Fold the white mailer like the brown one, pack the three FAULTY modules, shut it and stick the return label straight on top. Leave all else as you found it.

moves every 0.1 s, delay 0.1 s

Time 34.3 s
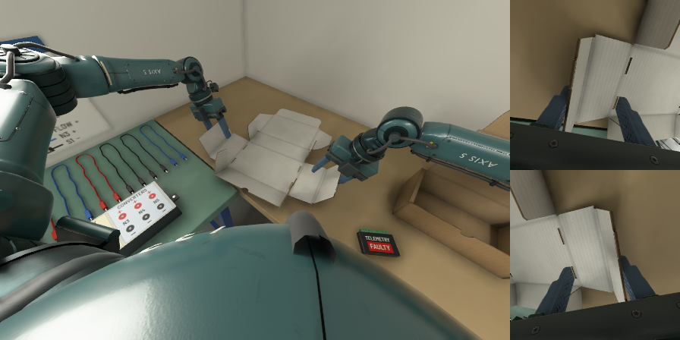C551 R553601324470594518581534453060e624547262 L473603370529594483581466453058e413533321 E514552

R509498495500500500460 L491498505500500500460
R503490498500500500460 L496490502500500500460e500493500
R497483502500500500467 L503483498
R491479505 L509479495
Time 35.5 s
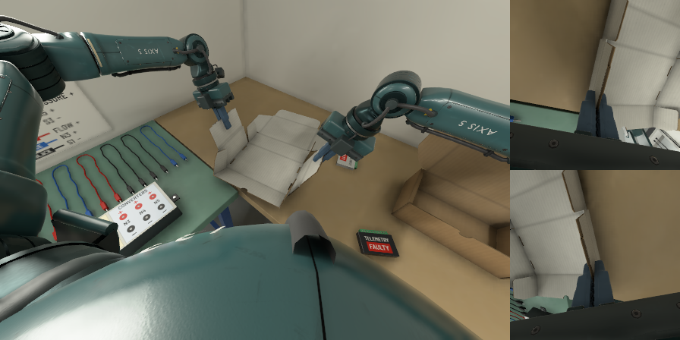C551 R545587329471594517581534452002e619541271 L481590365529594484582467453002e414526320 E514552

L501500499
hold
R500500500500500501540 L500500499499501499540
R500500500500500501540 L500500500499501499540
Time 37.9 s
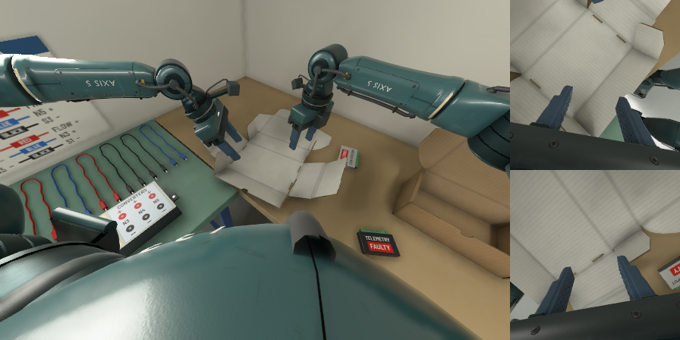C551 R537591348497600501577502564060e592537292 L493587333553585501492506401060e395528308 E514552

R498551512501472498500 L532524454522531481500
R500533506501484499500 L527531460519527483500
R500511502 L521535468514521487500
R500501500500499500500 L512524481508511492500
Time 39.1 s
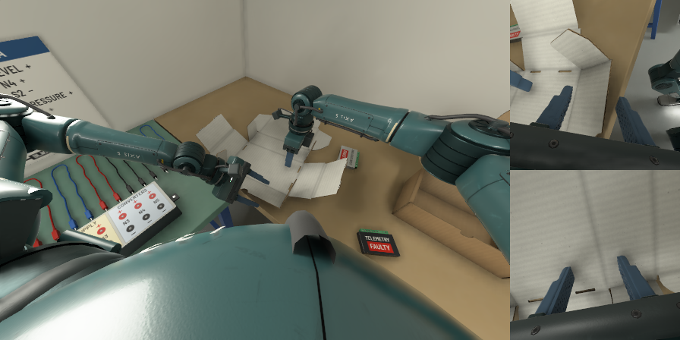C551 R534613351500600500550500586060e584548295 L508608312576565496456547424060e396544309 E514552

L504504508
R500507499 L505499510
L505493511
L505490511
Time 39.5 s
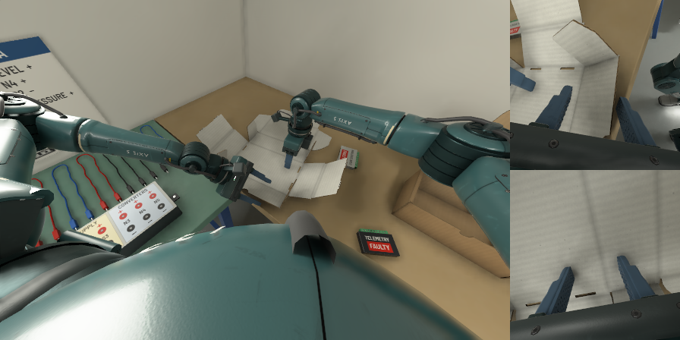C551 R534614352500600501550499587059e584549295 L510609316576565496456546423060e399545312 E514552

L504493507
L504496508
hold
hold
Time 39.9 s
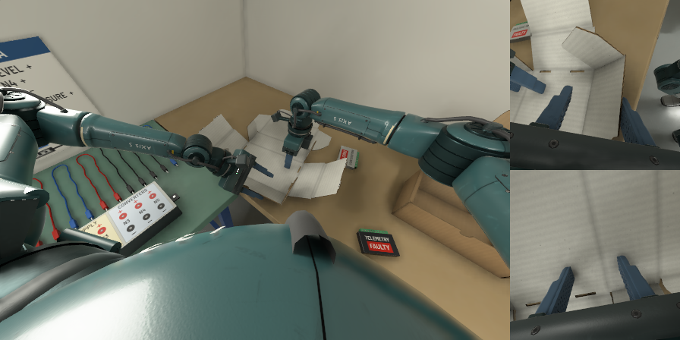C551 R534613352500600501550500587059e583549295 L512607318576565496456547423060e400544313 E514552

hold
L501500502500500500460
L501500502500500500460
L501499503500500500460
L500500503500500500460
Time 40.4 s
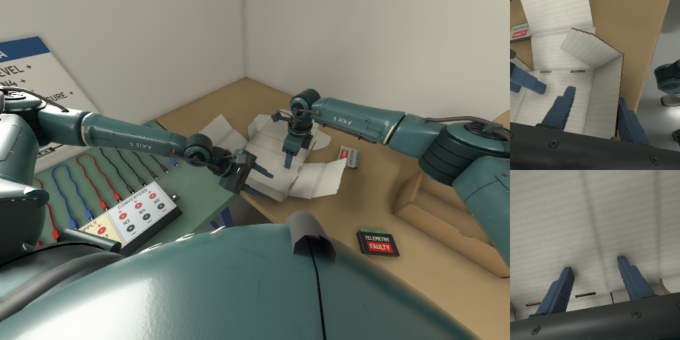C551 R534613352500600501550499587059e583549295 L512607318576565496456547423048e401544313 E514552

L500500502500500500461
hold
hold
hold
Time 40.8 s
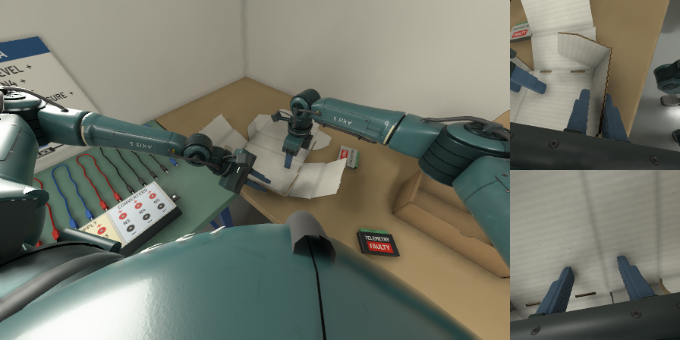C551 R534613352500600501550499587059e583549295 L512607319576565495456546423012e401544313 E514552

hold
L500501501500500500500
L500501502498500501500
L502501505489499506500
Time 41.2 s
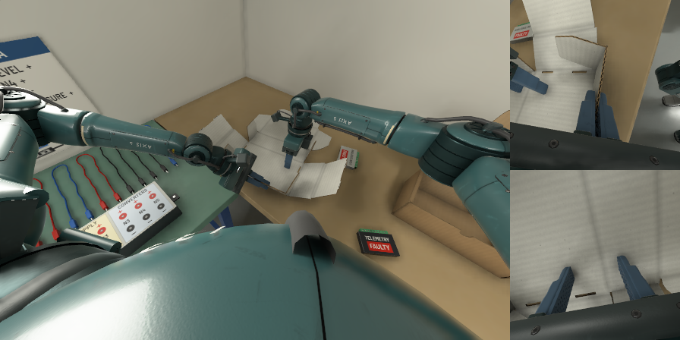C551 R534613352500600501550500587059e583549295 L512606319576565496456547424003e400544313 E514552

L503500508480499511500e515502511
L505500509476499513500e523503515
L505501509476499513500
L504501508481499511500
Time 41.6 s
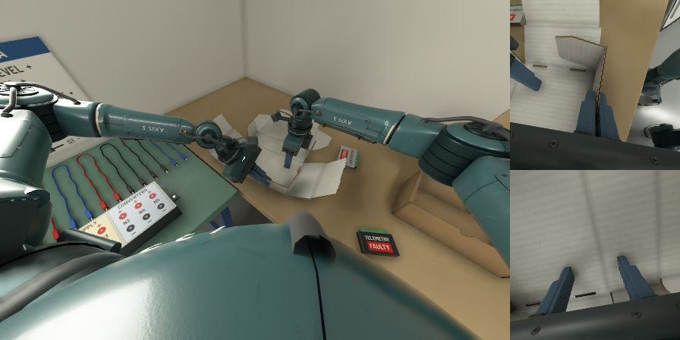C551 R534613352500600501550499587059e583549295 L513605321567571480451522415003e406544317 E514552

L503502505487499507500
L502502503
L501502501498499501500
hold
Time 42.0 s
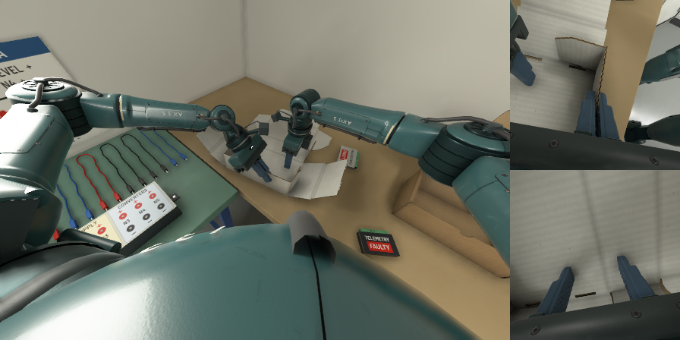C551 R534613352500600501550499587059e583549295 L514605323559573465450500413003e413544321 E514552

hold
R508495508500500500526
R517486516
R528486518 L500502501499500501500
R532493511
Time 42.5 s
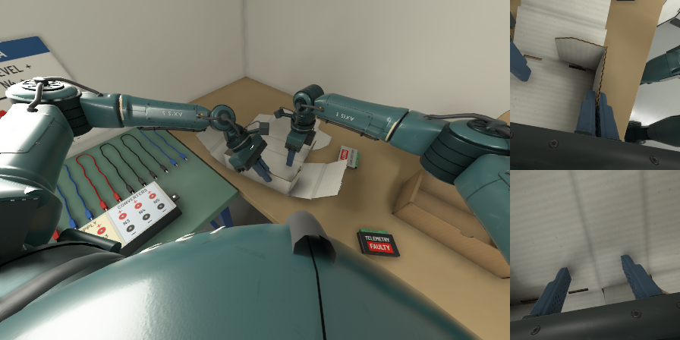C551 R538611355500600501550500587074e583547295 L514605323559573466450500413003e413544321 E514552

R522498506
hold
hold
hold
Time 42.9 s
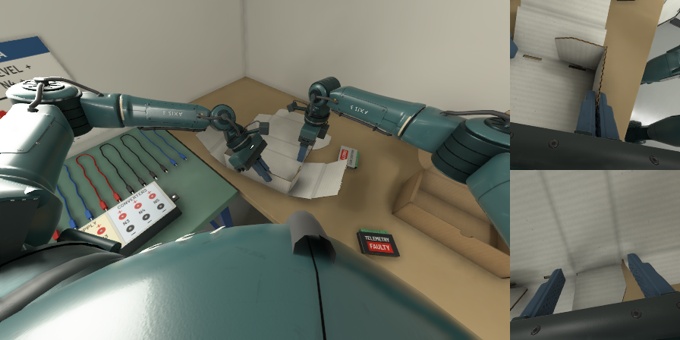C551 R547609358500600500550500587085e587546294 L514605323559573466450499413003e413544321 E514552

R507501496
R513501492
R507500486
R496500483
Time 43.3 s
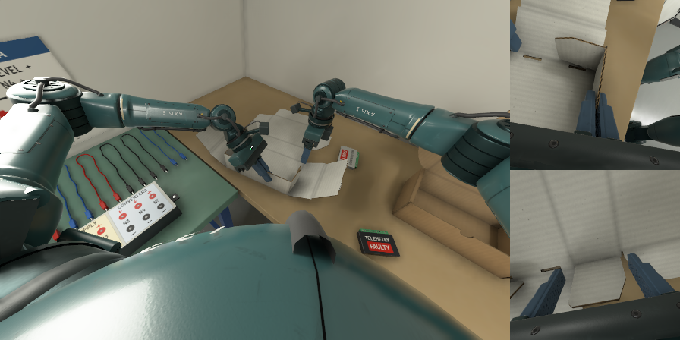C551 R550609355500600501550499587085e590546293 L514605323559573466450499413003e413544321 E514552

R494498488
R495496492
R494492492
R493488491
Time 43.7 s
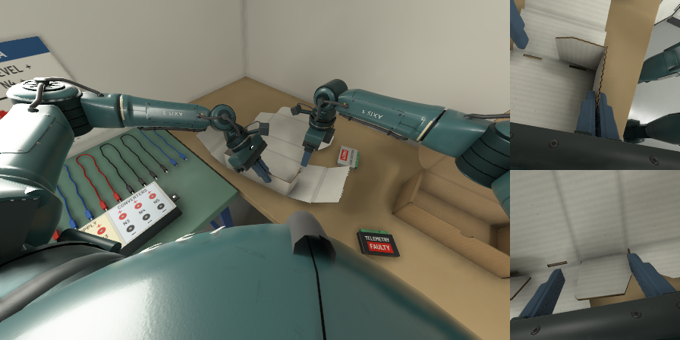C551 R549607352501600502550498586087e594545291 L514605323558573464449499414003e413544321 E514552

R492486488
R490485484 L502502503
R487487481
R486491479e503493499
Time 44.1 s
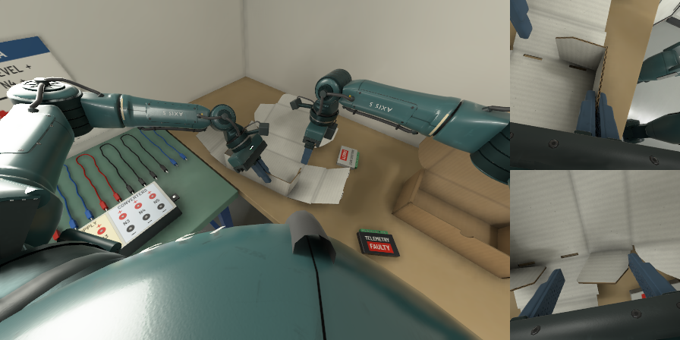C551 R546599348501600503550497586087e596542290 L514605323558573464448499414003e413544321 E514552

R486495478e504494498
R486498478
R487502479496499502500
R488506480
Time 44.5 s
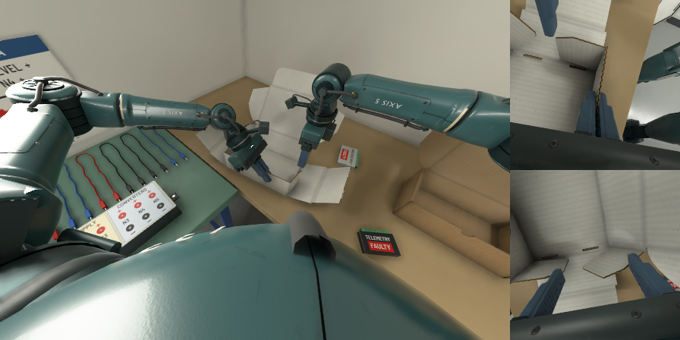C551 R541595340501600503550496587086e598538289 L514604323558573464448499414003e413544321 E514552

R490509482
R492510486
R494510491
R497509494497500501500
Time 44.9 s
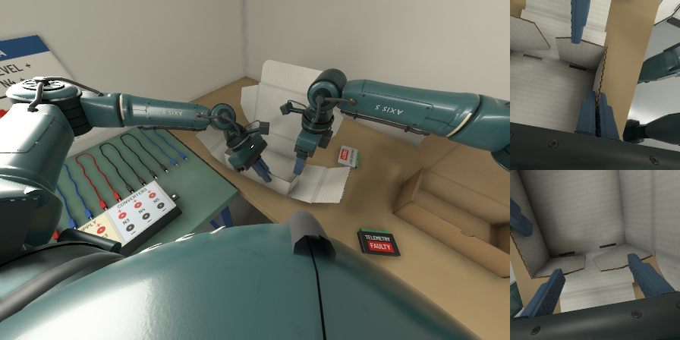C551 R538595334501600503549497587085e599538289 L514604323558573464449499414003e413544321 E514552

hold
R500508499
hold
hold
R500510497497501501479 L501502503500498501539
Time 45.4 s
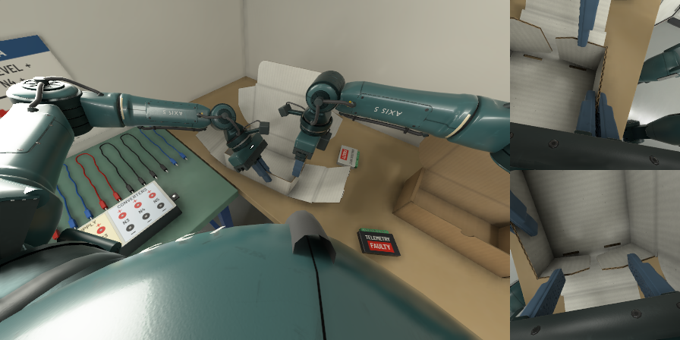C551 R537596333501600503549497587085e599538289 L514604323558573464449499414003e413544321 E514552

R499512495497502501500
R500511495498502501500
L498497502
L484482509499499500500
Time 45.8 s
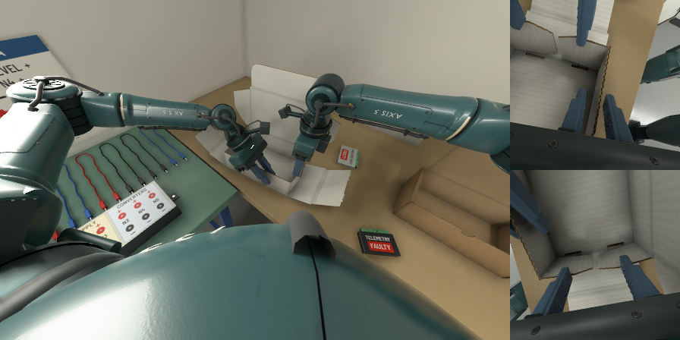C551 R536597332500600502551498586065e599539288 L514605323558573465450498413029e413544321 E514552

L470466518498495501500
L464465525494483505500
L466473529488471510500e476478483
L468480531485465512500e482478486
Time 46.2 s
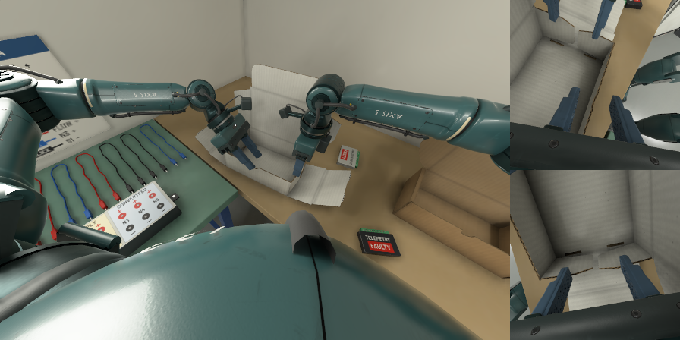C551 R537597332500600502551498586065e599539288 L502592332560575471467490406042e404538316 E514552

L470483532484462513500
L471485530484461514500
L470485531484461514500
L469485531484461513500
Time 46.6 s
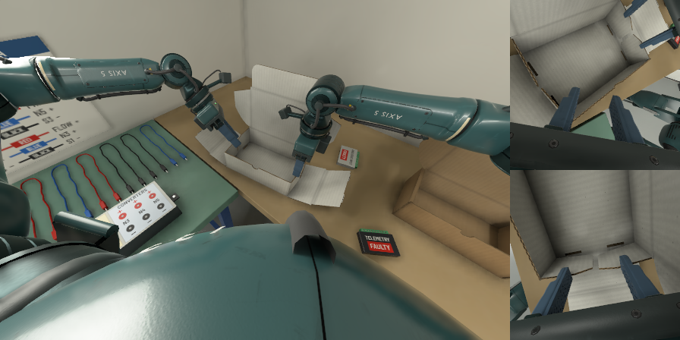C551 R537597332500600502551498586065e599539288 L489585345556582487526467409042e398530311 E514552

L467487533485462512500
L464494538492470508500e498489496
L462503544500480504500
L461509548506489500500
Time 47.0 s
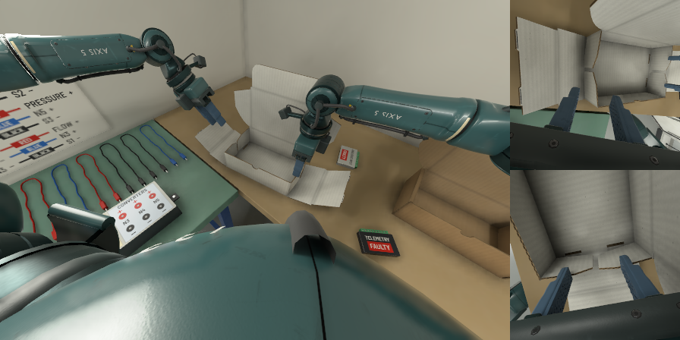C551 R537597332500600502551498586065e599539288 L474581361548588499570461440042e396525308 E514552

L462514547510497497500
L464521543510501494500
L468529537507502492500
L485540521500504489500
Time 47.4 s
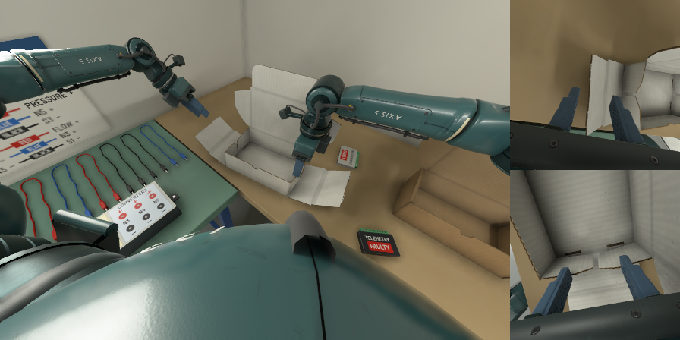C551 R537597332500600502551498586065e599539288 L458588381553584512570464439042e395530308 E514552

L502546505496506488500
L506532499496505492500
L503512499
hold
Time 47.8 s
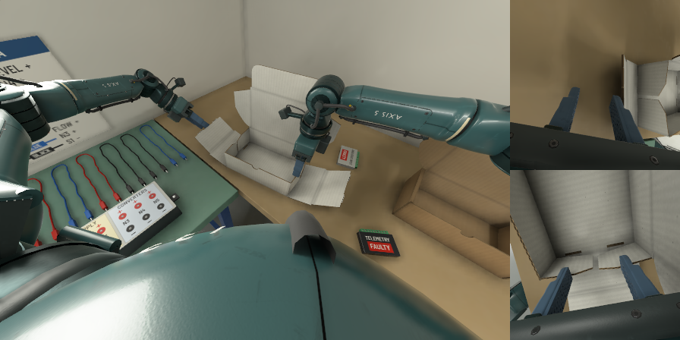C551 R537597332500600502551498586065e599539288 L456603384565576504561452437042e400541312 E514552

hold
hold
L496504505
L495507509500501500500
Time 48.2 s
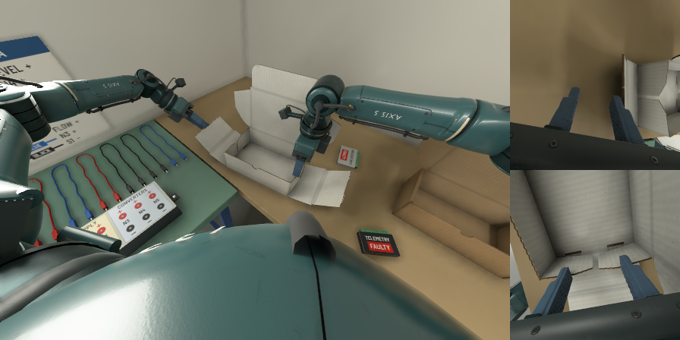C551 R537597332500600502551498586065e599539288 L456603384564576504561452436042e400541312 E514552

L509504503499502498500
L526497493498502496500
L536489484498502497500e498493499
L538484480e495486497
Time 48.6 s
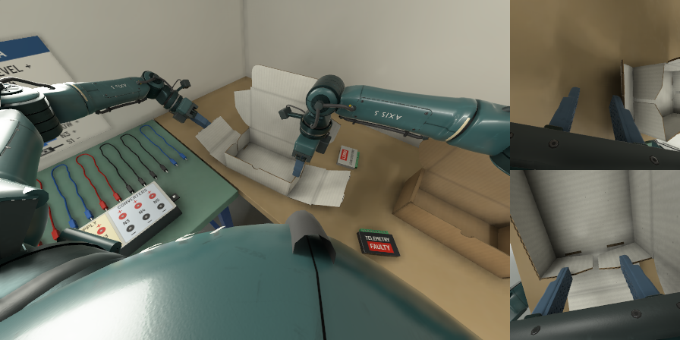C551 R537597332500600502551498586066e599539288 L462603383567574501557449436042e402543314 E514552

L536481480e495486497
L531482482e495488497
L528485484e499489498
L527490484
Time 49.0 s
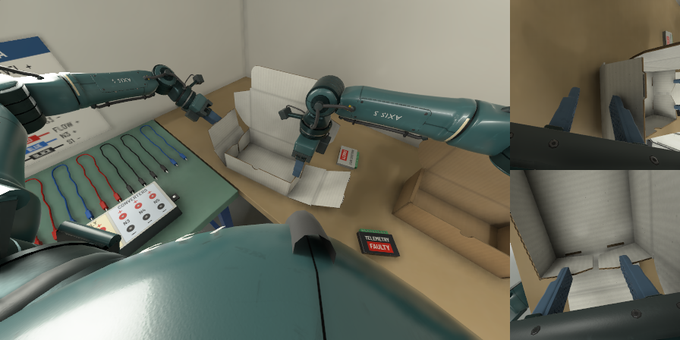C551 R537598332500600502551498586065e599539288 L477595375567574501557449436042e401537313 E514552

L527495485
L527500485
L525508487
L521517489500500500500
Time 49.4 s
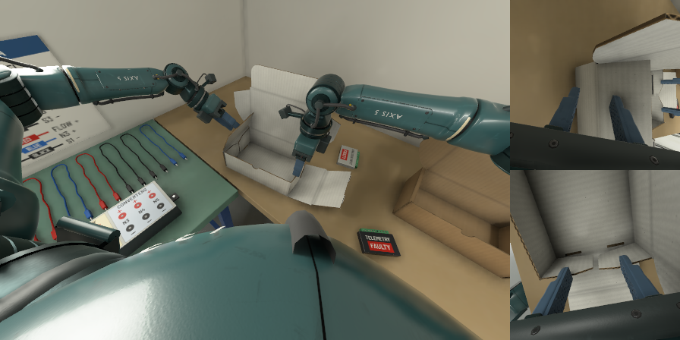C551 R537597332500600502551498586065e599539288 L489593368568574501557449436042e402534314 E514552

L514520492501498502500
L510521495503497506500
L507522498507494513500
L505522500511490520500
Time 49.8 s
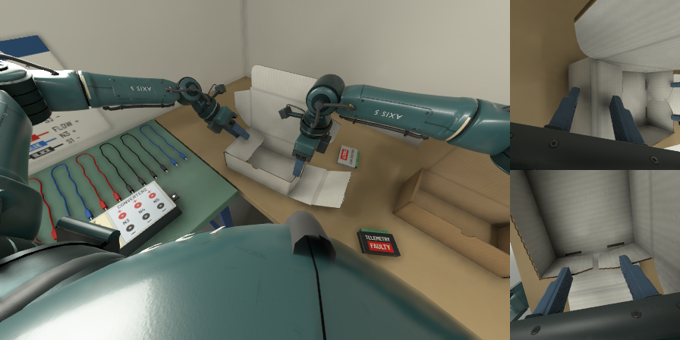C551 R537597332500600502551498586064e599539288 L494601365563577506562454436042e404534316 E514552

L503519502512488521500
L501518503512488521500e537468513
L499516504511489518500e530486511
L499510503507493510500
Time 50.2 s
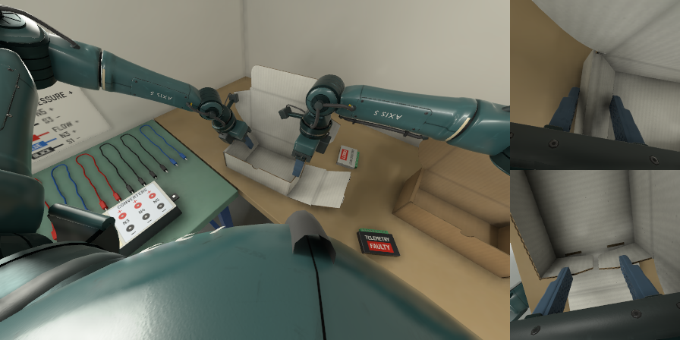C551 R536597332500600502551498586064e599539288 L495609364535589529581487442042e417521321 E514552

hold
hold
hold
L497501504501498503460
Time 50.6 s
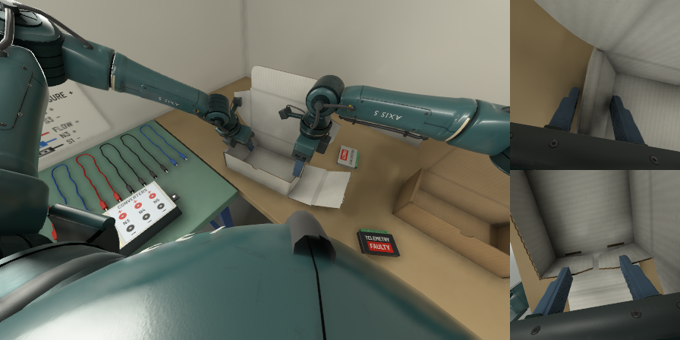C551 R536597332500600502551498586064e599539288 L495611365529590534584494445042e421520322 E514552

L495501507503497506460e504503502
L495499507503498504460e499506501
L495497505e494505499
L493497506e493503498
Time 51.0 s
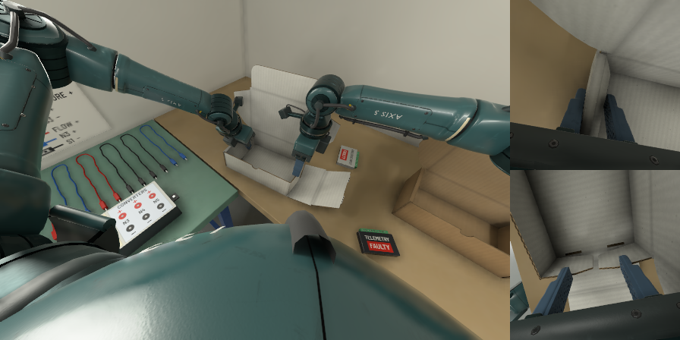C551 R536597332500600502551499586064e599539288 L494610366524590537585499447023e422521323 E514552

L496498504e495505499
L499498502500499502500e497505500
L499498502e498505500
L499499502
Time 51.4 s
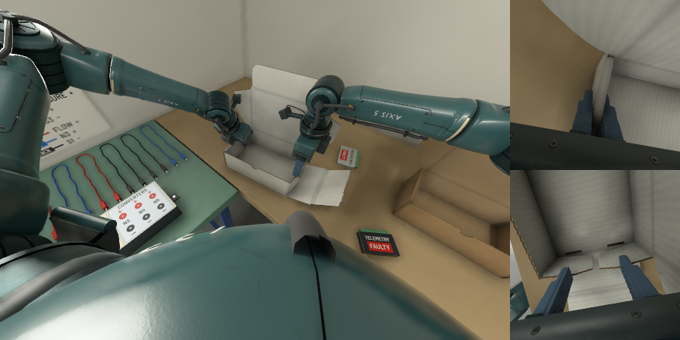C551 R536597332500600502551499586064e599539288 L493609367523590538585500447009e419523322 E514552

hold
hold
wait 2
L498508502504498499509e495512500
L498515502509497499500e492521500
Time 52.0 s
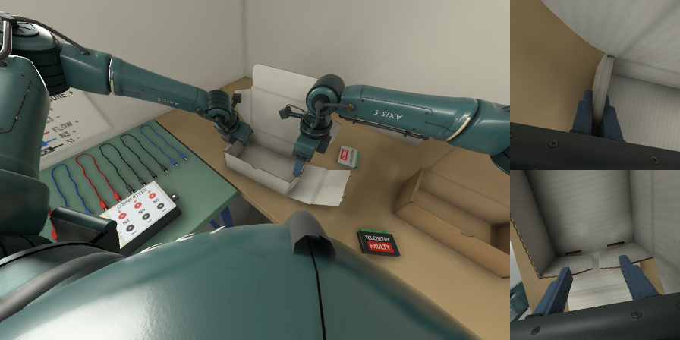C551 R536597332500600502551499586064e599539288 L493609367523590538585500447009e419524322 E514552

L498516502509496500509
L498516502504496502509
L498515501502497503500
L498513501502497502509
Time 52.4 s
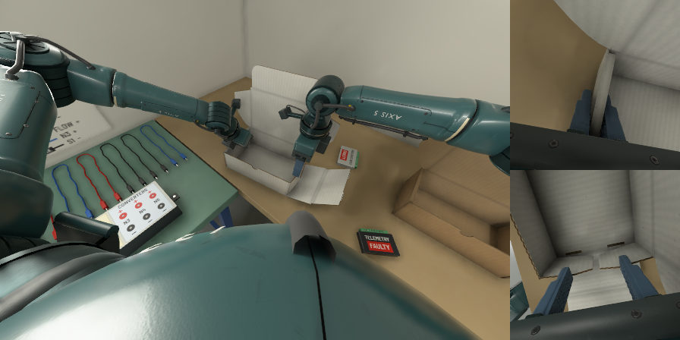C551 R536597332500600502551499586064e599539289 L493611368523586545586504449012e417529323 E514552

hold
hold
L498516502504496502500
L498519502504495503500
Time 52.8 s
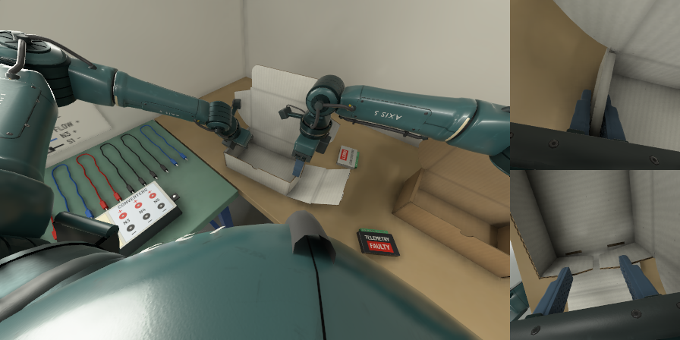C551 R536597332500600502551499586064e599539289 L493611368522586545586505449013e417529323 E514552

L498520502
L498520502504495502509
hold
L499519502
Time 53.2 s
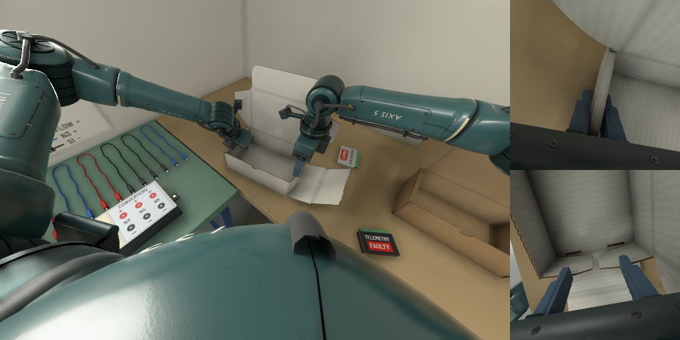C551 R537597332500600502551498586064e599539289 L493612368520587545586507449014e419529324 E514552

hold
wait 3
L500512501502499496505
L501506500500501493500
L501504501501502493500
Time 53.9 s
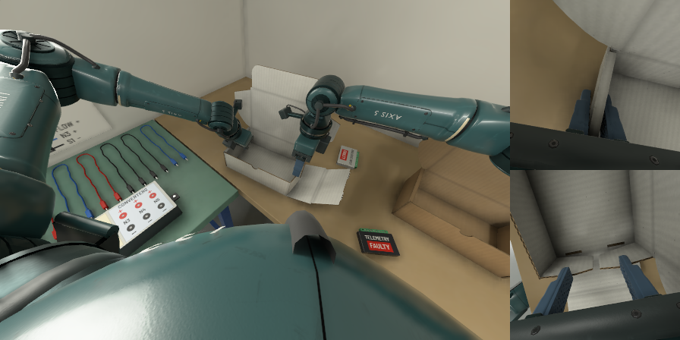C551 R536597332500600502551499586064e599539289 L492612368521587544586505450013e418529323 E514552

L501504502503503496505
hold
L500505502504502498505
hold
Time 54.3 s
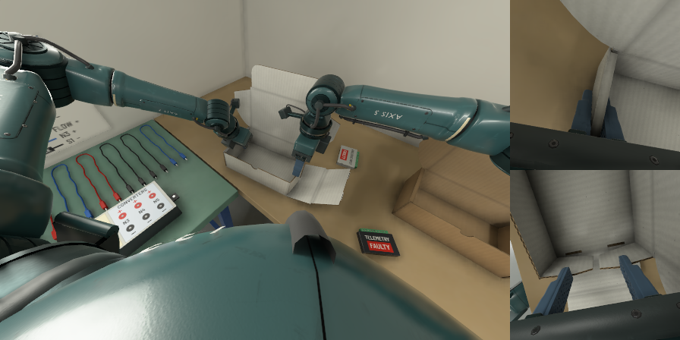C551 R536597332500600502551499586064e599539289 L493612367525588542586500449010e416529322 E514552

hold
R512487493498502500478
R523467486499504500500
R534464481502512504500
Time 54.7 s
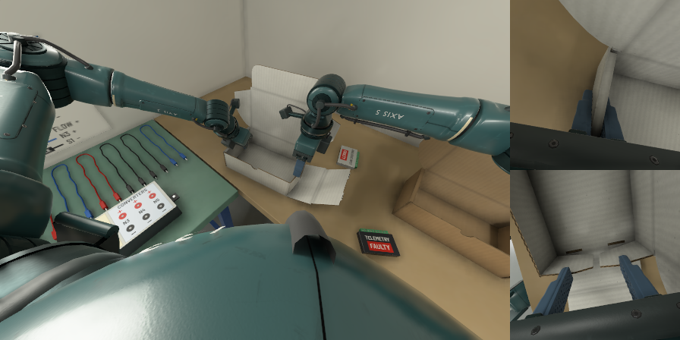C551 R538595330500600500552500585060e601538287 L493612367526587542586500448010e416529322 E514552

R539478478505521507500
R536493481507531510500
R530503485509539513500
R526508488510541514500
